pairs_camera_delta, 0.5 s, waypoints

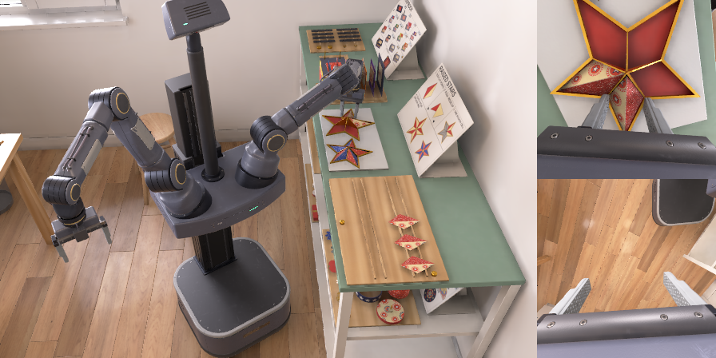R -502 191 1374, 3 73 68, 86 -37 36, 110. L 359 -291 2225, -1 80 60, -94 -21 27, 52. Base. Camera 1355, -3 -73 -68

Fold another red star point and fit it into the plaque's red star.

R: position x=+0 y=+0 z=+0 rotation rx=+0.1 ry=+0.0 rz=+0.0 | L: position x=+11 y=+6 z=-93 rotation rx=+4.0 ry=+6.6 rz=+4.0 grip=+28 | base forward=+0 left=+0 turn_left=+0.0
